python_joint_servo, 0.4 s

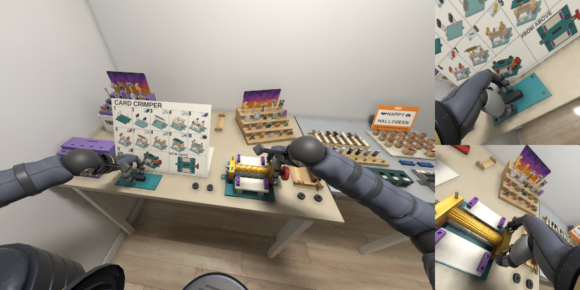R joints 64 35 -63 118 41 -94 63, 519 -95 89, 0 0 -100, 99 10 0, 66, tips 15 5 124, 24 86 125, 6 86 125, -10 43 56, -22 41 51. L joints 90 104 -105 129 55 -48 44, 396 428 35, 0 -1 -100, -99 -10 0, 32, tips 15 -23 125, 24 -70 125, 7 -70 125, -10 -40 66, -21 -39 60. Torso joints 654. Base. Camera 132 21 522, 72 18 -67, 25 -97 0
right.servo_j([1.112, 0.613, -1.103, 2.065, 0.716, -1.641, 1.093])
right.gripper.move(0.066)
right.move_thumb(0.015, 0.005, 0.124)
right.move_index(0.024, 0.086, 0.125)
right.move_middle(0.006, 0.086, 0.125)
right.move_ring(-0.010, 0.043, 0.056)
right.move_little(-0.022, 0.041, 0.051)
left.servo_j([1.564, 1.808, -1.835, 2.252, 0.960, -0.843, 0.773])
left.gripper.move(0.032)
left.move_thumb(0.015, -0.023, 0.125)
left.move_index(0.024, -0.070, 0.125)
left.move_middle(0.007, -0.070, 0.125)
left.move_ring(-0.010, -0.040, 0.066)
left.move_little(-0.021, -0.039, 0.060)
torso.move(0.654)
base.move(0.000, 0.000, 0.000)

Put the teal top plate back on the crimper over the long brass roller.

right.servo_j([1.108, 0.614, -1.105, 2.066, 0.713, -1.636, 1.095])
right.gripper.move(0.072)
right.move_thumb(0.015, 0.002, 0.124)
right.move_index(0.024, 0.089, 0.125)
right.move_middle(0.006, 0.090, 0.125)
right.move_ring(-0.010, 0.042, 0.056)
right.move_little(-0.021, 0.041, 0.052)
left.servo_j([1.540, 1.792, -1.873, 2.236, 0.901, -0.799, 0.816])
left.gripper.move(0.021)
left.move_thumb(0.015, -0.030, 0.125)
left.move_index(0.024, -0.064, 0.125)
left.move_middle(0.007, -0.065, 0.125)
left.move_ring(-0.010, -0.041, 0.066)
